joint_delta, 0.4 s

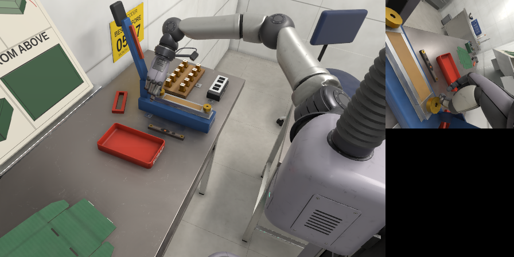R joints 113 58 52 75 -33 -68 -105, 526 -254 82, 21 4 -98, -16 99 0, 4, tips 21 33 101, 12 63 106, 6 37 62, -9 33 55. Torso joints 696. Base. Camera 187 395 645, 21 -69 -69, -92 -38 10

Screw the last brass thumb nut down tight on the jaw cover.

R504522495481497471472523t485476503i500500500m499500500r500500500 B500500499
